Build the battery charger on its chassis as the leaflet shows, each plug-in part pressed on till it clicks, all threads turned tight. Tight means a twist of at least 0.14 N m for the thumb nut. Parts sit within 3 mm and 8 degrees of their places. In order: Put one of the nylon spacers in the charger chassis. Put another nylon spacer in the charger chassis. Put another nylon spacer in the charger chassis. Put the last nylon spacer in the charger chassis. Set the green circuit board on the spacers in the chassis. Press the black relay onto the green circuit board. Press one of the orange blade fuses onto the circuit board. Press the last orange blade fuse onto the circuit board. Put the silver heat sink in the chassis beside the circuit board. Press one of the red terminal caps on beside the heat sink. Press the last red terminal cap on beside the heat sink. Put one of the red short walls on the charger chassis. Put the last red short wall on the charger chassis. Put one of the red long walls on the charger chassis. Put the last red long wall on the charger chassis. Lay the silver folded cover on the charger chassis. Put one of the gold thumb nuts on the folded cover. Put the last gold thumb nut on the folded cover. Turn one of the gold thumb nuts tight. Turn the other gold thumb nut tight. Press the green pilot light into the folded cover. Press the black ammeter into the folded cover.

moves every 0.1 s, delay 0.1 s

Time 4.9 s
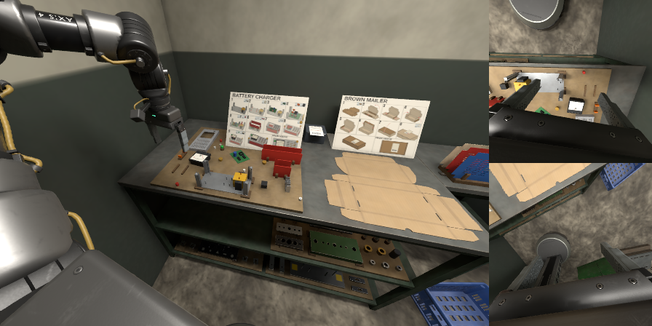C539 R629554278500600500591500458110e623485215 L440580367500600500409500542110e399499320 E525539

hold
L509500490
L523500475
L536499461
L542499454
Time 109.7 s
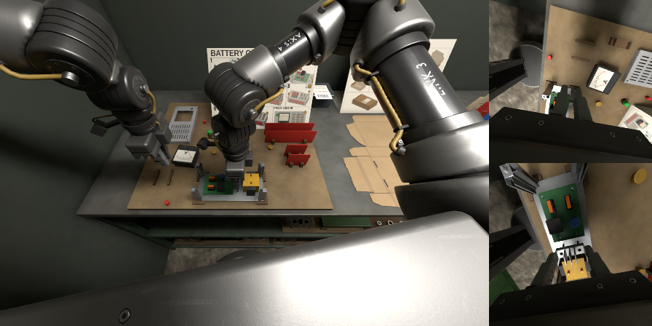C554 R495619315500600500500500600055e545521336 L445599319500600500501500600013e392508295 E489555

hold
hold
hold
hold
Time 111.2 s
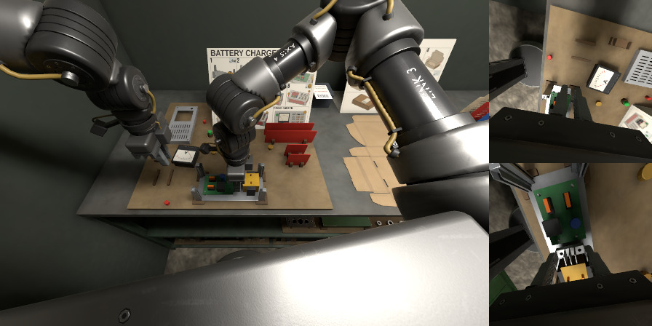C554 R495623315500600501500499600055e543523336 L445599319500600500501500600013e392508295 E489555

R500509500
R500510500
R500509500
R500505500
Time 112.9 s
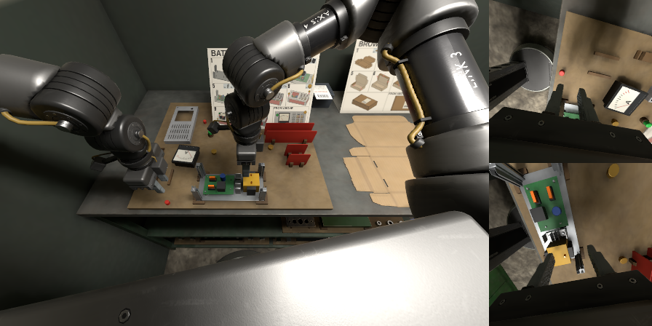C554 R505609328500600501500499600063e560513335 L438618304500600500500500600028e384521297 E489555

R537486545e542494496 L496523488
R537486545e538494495 L498513496
R537486544e533495494
R537486544e528494493 L500501500
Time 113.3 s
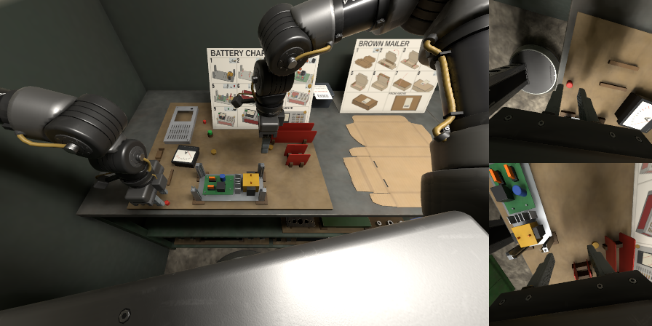C554 R520604346500600500500500600063e576511333 L437624301500600500500500600028e384527299 E489555

R536487543500500500500
R531488537
R522491527
R512495516
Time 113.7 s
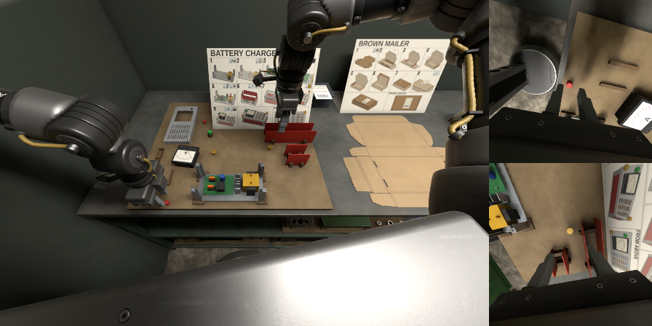C554 R532599360499600500500500600063e583510331 L437624301500600500500500600028e383527299 E489555

hold
hold
hold
L501511499
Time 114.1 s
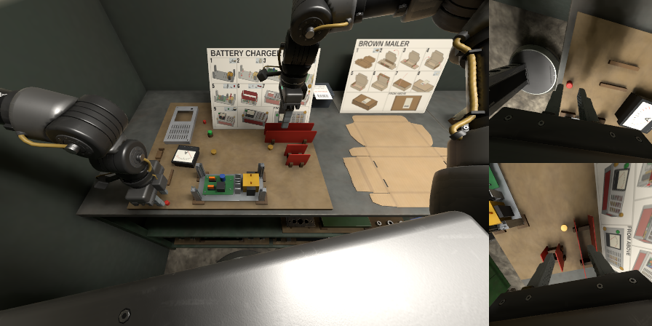C554 R533598362500600500500500600063e584510331 L437624301500600500500500600028e384527299 E489555

L501521498
R500500500 L500522498e504517507
L500516500
L500509500
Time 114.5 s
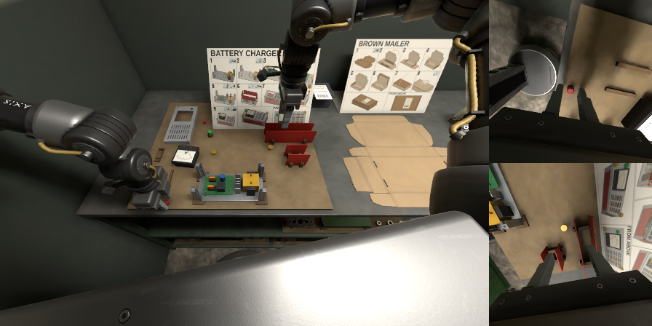C554 R533599362500600500500500600063e584510331 L438633300500600500500500600028e385533301 E489555

hold
hold
L499500500500500500472
hold
hold
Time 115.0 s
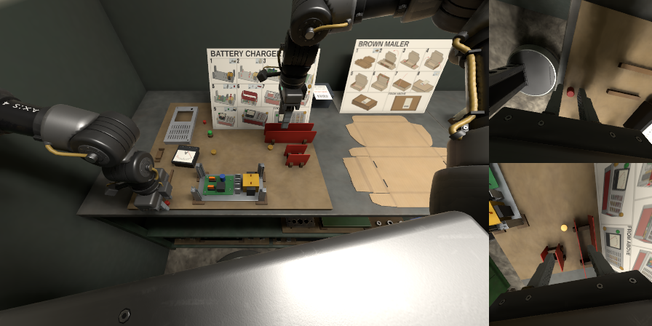C554 R533599362500600500500500600063e584510331 L437633301500600500500500600021e384534301 E489555

hold
hold
hold
L500496500
L500479500
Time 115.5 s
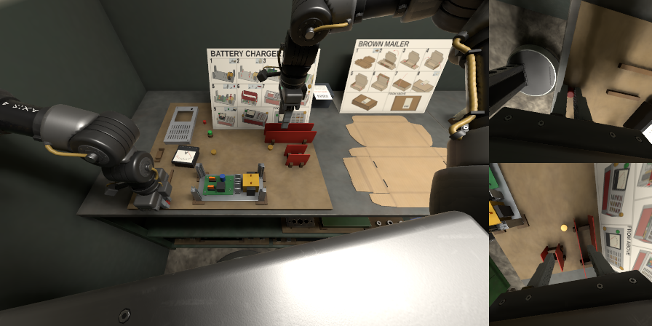C554 R533599362500600500500500600063e584510331 L437633301500600500500500600013e384534301 E489555

L501460500
L503447500
L509445500e504452483
L524456503e521459495
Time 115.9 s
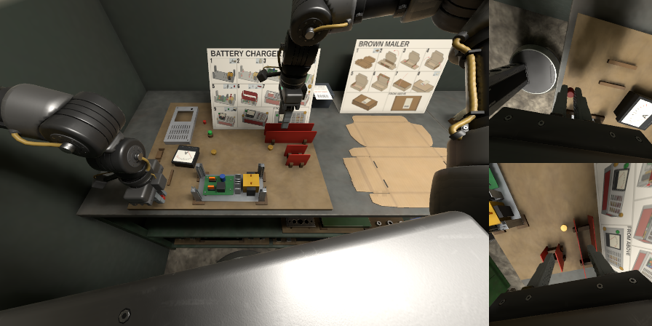C554 R533598362500600500500500600063e584510331 L439614301500600501499499600013e384518296 E489555

L541470506e538470509
L554485509e551483521
L559494511e556493524
L560499510e557499522
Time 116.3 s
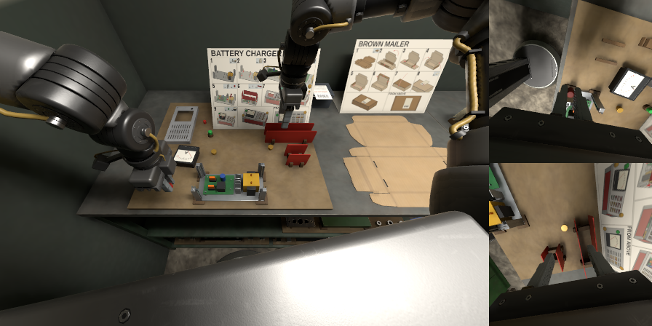C554 R533598362500600500500500600063e584510331 L455606303500600500500500600013e403509302 E489555

L559500509e557501518
L558500508e556501514
L559500509e556502511
L559500510e555503507
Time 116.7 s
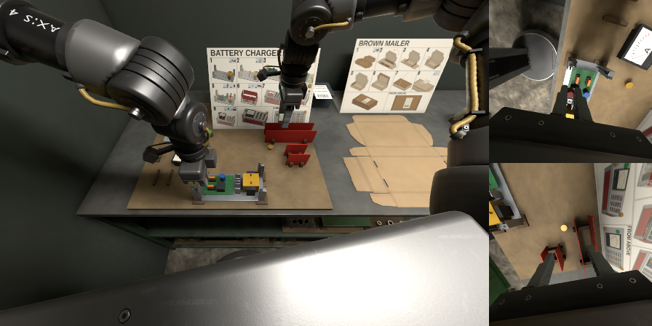C554 R533598362500600500500500600063e584510331 L479606307500600500500500600013e426509308 E489555

L559502510e555505504
L553508509
L544514506
L527517504
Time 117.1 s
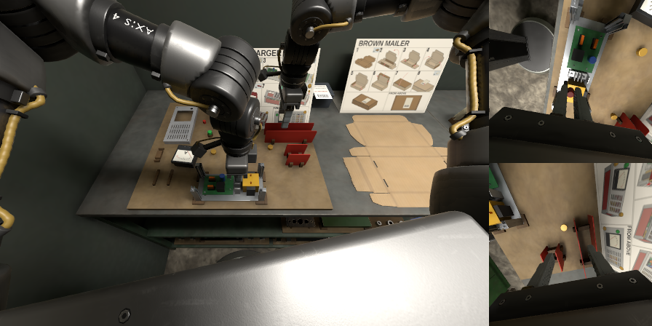C554 R533598362500600500500500600063e584510331 L503608311500600499500501600013e447513309 E489555

L510516502
L500510501
L498504500
hold
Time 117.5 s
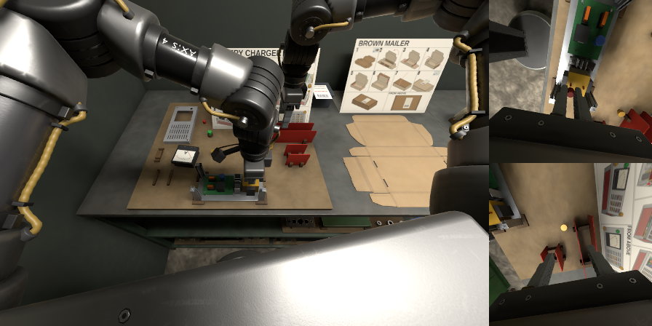C554 R533598362500600500500500600063e584510331 L506613312500600500500500600013e450516310 E489555

hold
hold
L500500500
hold
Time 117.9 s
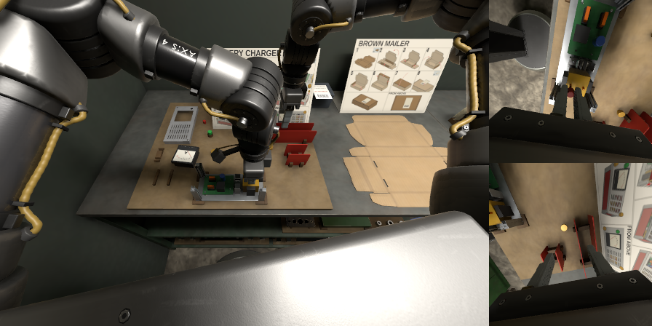C554 R533598362500600500500500600063e584510331 L506613312500600500500500600013e450516310 E489555

hold
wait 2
L499505499
L498509499
L498510499
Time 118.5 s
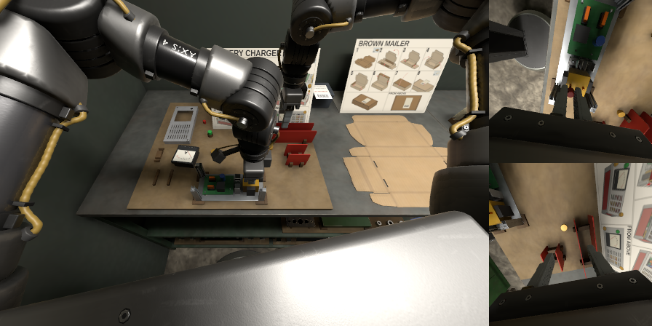C554 R533598362500600500500500600063e584510331 L505615311500600500500500600013e450518311 E489555

L499508500
L500507500
L500507500
L500508500
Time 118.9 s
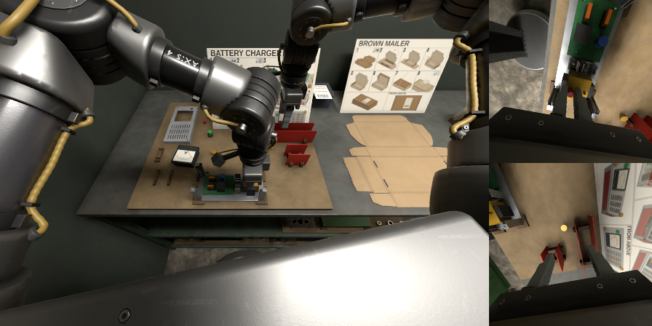C554 R533598362500600500500500600063e584510331 L505618312500600500500500600013e450520312 E489555

L499507500
hold
L499505499
hold
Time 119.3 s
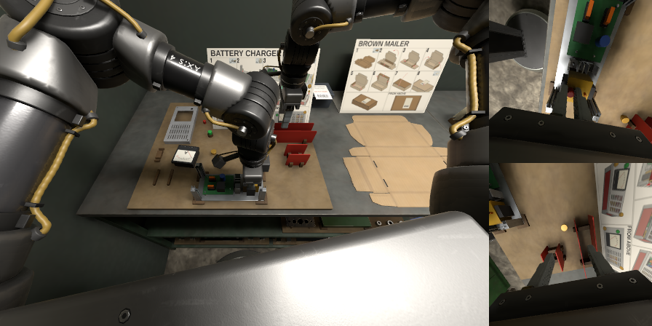C554 R533598362500600500500500600063e584510331 L505618312500600500500500600013e450521312 E489555

hold
hold
L499502499
L499499499
hold
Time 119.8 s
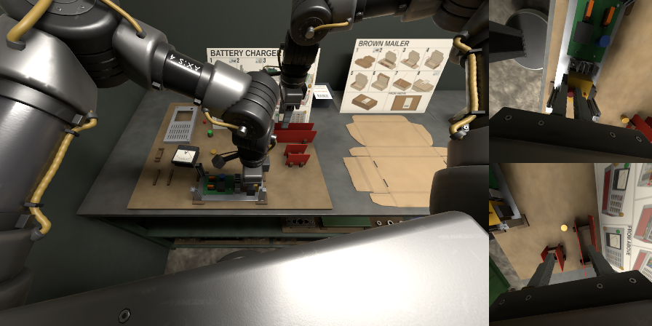C554 R533598362500600500500500600063e584510331 L505618311500600500500500600013e450520312 E489555

hold
hold
L499499499500500500510
L499499499500500500508
hold
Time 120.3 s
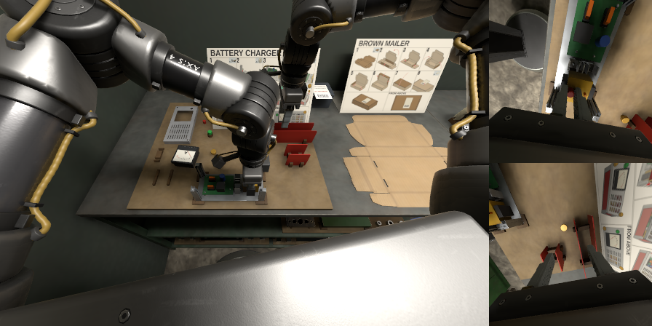C554 R533598362500600500500500600063e584510331 L505618311500600500500500600020e450521312 E489555

hold
L500499500
hold
R499500510 L499490502
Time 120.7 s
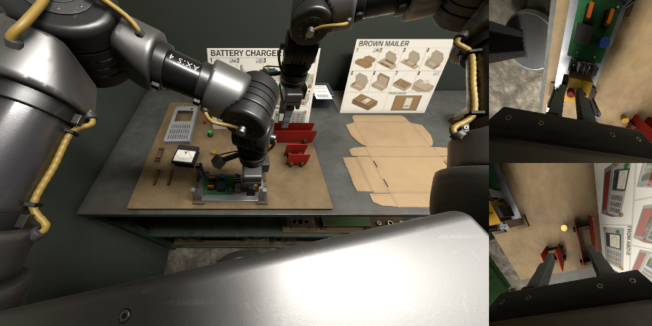C554 R533598362500600500500500600063e584510331 L505618311500600500500500600021e450520312 E489555

R495500526 L496472505500499500500e492479493
R493500534 L488467516500495498500e479477494
R493500528 L478477532500491496500e467487498
R496500517 L469492545500488494503e459501503
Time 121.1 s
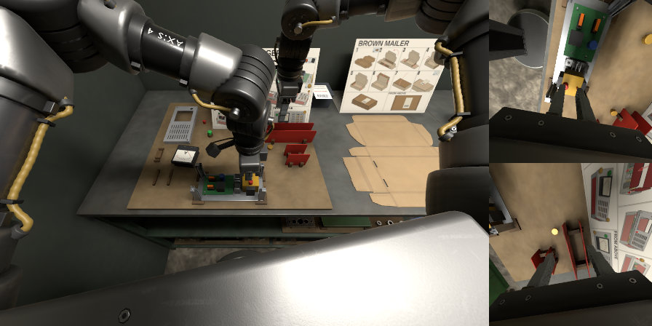C554 R531598374500600500500500600063e577511333 L499608320504600501491500600021e443514310 E489555

R498500508 L467498549500486494500e459507504
L467500549501486494500e462509503
L468500549502486494500e466508501
L467500549502486494500e469511501
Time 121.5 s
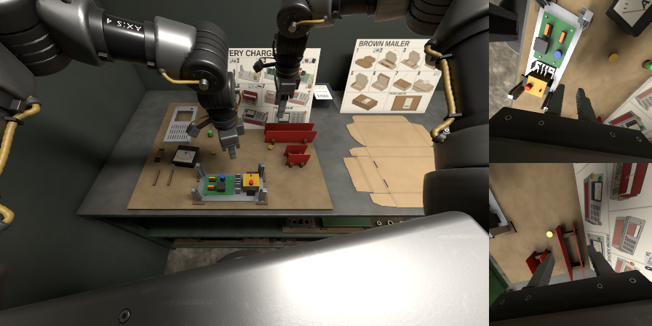C554 R531598375500600500500500600063e575512334 L486608340512599503472500596024e427517311 E489555

L467499549502486494500e473510500
L466500549503487495500
L467500549503487495500
L468499549503486495503
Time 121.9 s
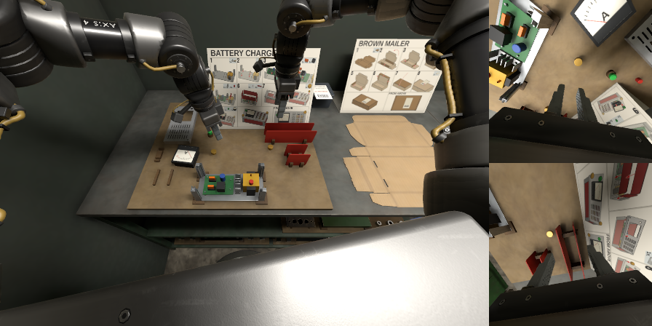C554 R531598375500600500500500600063e575512333 L473607360519598509455501589024e418521311 E489555

L467499550504486495500
L466500550504486495500
L466500550504486495500
L469504550504487495500e505515505
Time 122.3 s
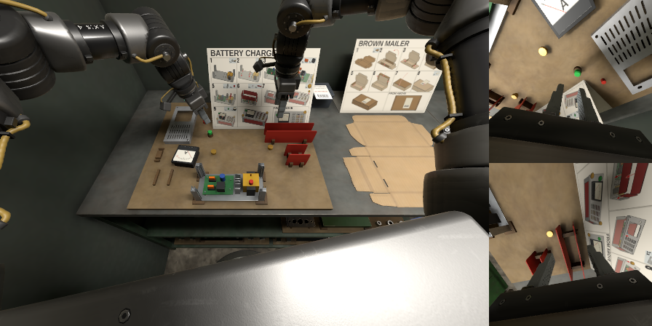C554 R531598375500600500500500600063e575512334 L459607380523596517438501579027e415527313 E489555

L473511549505488496500
L483523542504490497500
L496536531502494498500
L505539520501497499500
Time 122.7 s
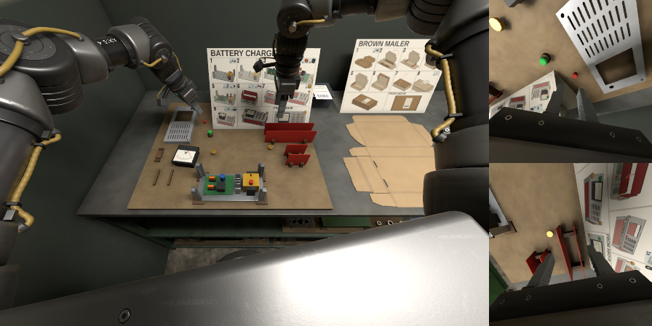C554 R531598375500600500500500600063e575512334 L453618396525594523430501571027e423538316 E489555

L508530511
L506516505
hold
hold
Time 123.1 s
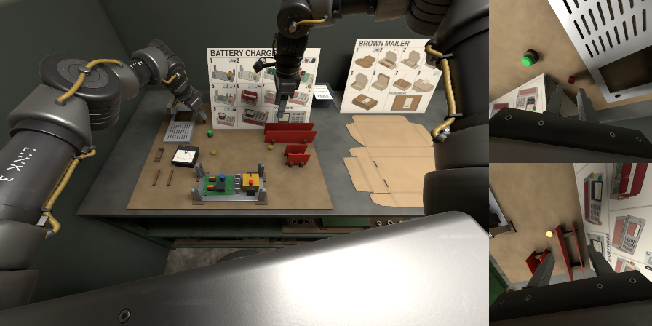C554 R531598375500600500500500600063e575512334 L455624398525594524429501571027e429546318 E489555

hold
hold
L500511500
L500520500
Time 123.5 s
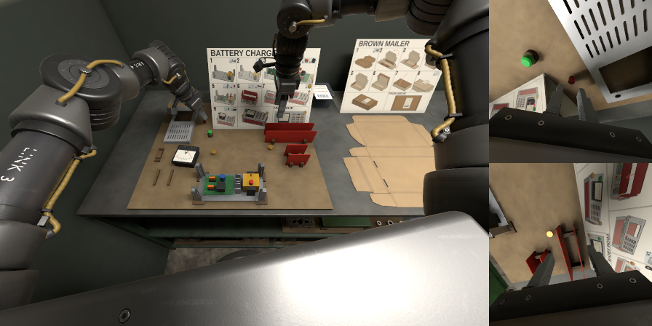C554 R531598375500600500500500600063e575512334 L455627398525594524429501571027e429547318 E489555

L501522499
R500500500 L500515501
L500508500
L500502500501500500473
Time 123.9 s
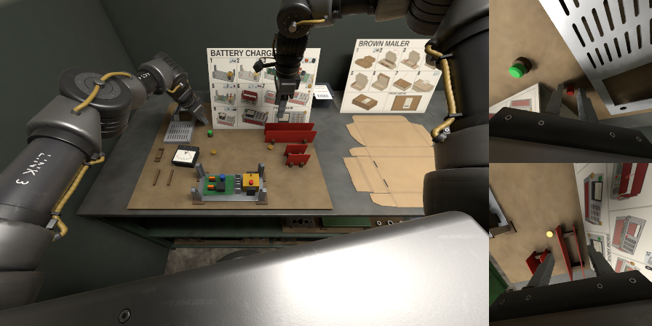C554 R531598375500600500500500600063e575512333 L455632398525594524429501571027e430552318 E489555

hold
hold
hold
hold
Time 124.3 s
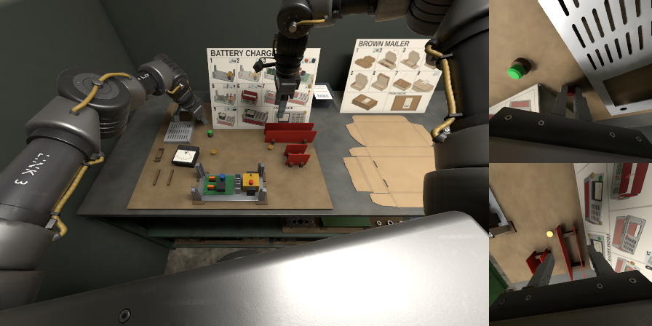C554 R531598375500600500500500600063e575512334 L455632398525594525429500571013e429552318 E489555

hold
L500497499
L500480499
L501460499
L505446493500504500500
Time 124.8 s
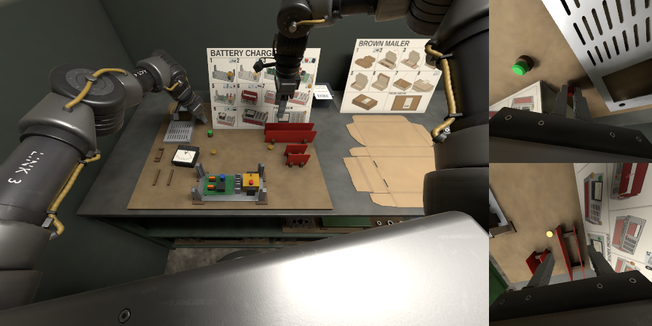C554 R531598374500600500500500600063e576512333 L455625398525594525429500571013e428546318 E489555

L511448483499509501500e487456494
L521463468499518500500e479459491
L529481455499526500500e475469490
L534494448499530500500
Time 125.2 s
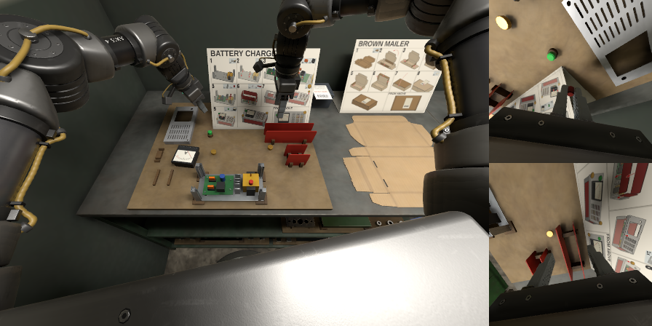C554 R531598375500600500500500600063e575512334 L462609387529594519446499584013e420531315 E489555

L536498446499531500500
L537500445499531499500
L536500445499531499500
L536501445499532500500e504488497
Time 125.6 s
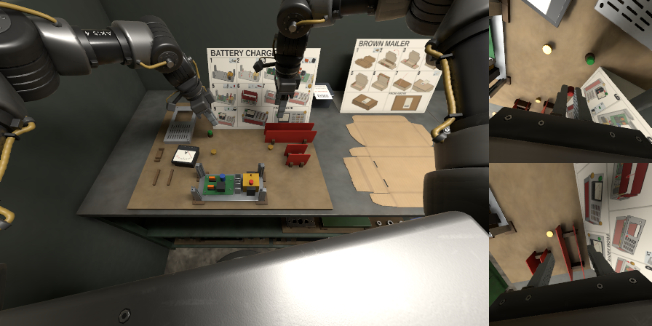C554 R531598375500600500500500600063e575512334 L477609365534594505486500599013e415526312 E489555

L535501445500531500500e510487498
L535501445499531500500
L534500445499531500500
L534500446499531500500
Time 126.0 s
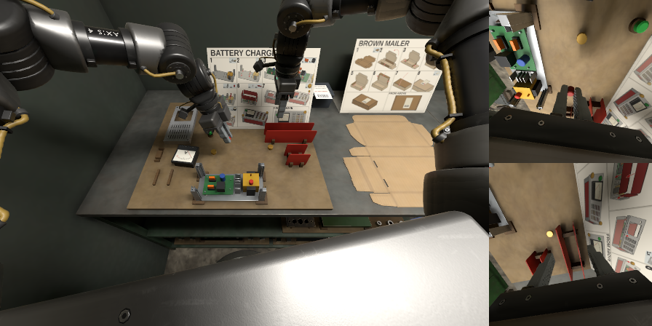C554 R531598375500600500500500600063e575512334 L492609340532594489534500594013e421521312 E489555

L533500446499530499500
L532500448499530499500e529491500
L529502453500527500500e531491499
L519507469500518500500e524497500
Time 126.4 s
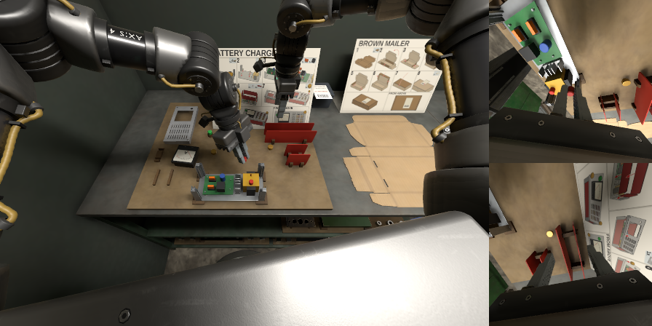C554 R531598375500600500500500600063e575512334 L503609323526594478565500576013e432517312 E489555

L510511484500509500500
L502509496
hold
hold
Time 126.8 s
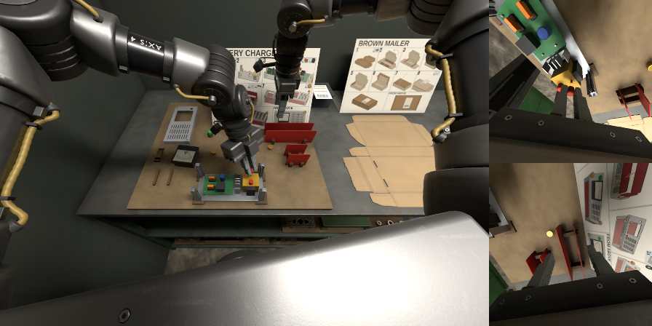C554 R531598374500600500500500600063e575512333 L506612318524594476571500571013e435518312 E489555

L500500499
hold
L500500500
hold
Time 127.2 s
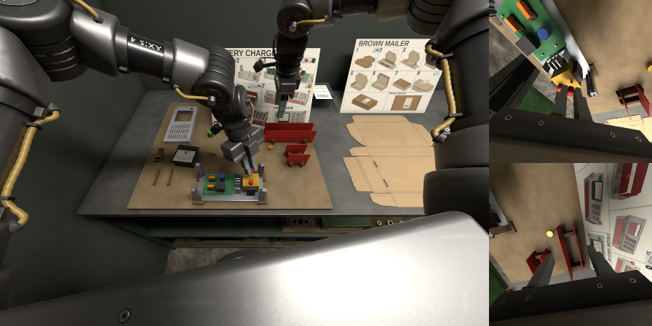C554 R531598375500600500500500600063e575512334 L506612319524594476571500571013e435518312 E489555

hold
hold
hold
L500504500
L499508500
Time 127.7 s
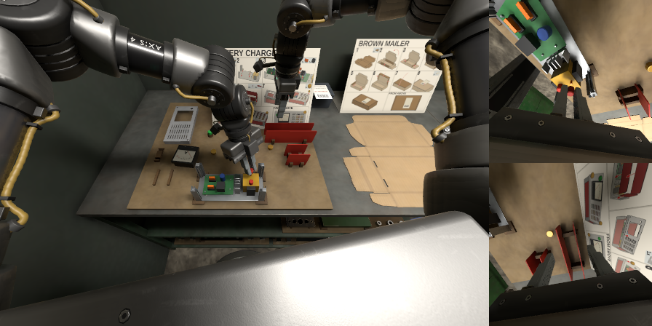C554 R531598375500600500500500600063e575512334 L506613319524594476571500571013e435519313 E489555

L499510500
L499508500
L500508500
L500508500
